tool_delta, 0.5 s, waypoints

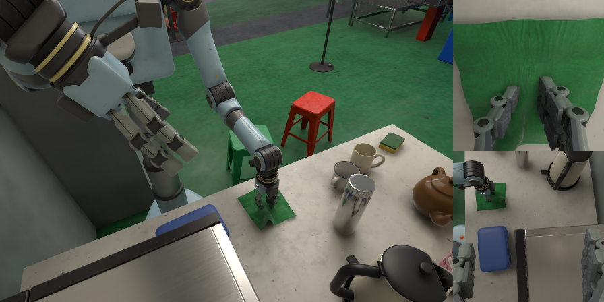R -90 225 284, 51 85 15, 37 -6 -93, 104. L 87 758 543, 0 100 0, 93 0 37, 22. Camera 768, -5 67 74, 100 7 0

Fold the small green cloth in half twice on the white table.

R500500500500500500499 L481500503500500500492
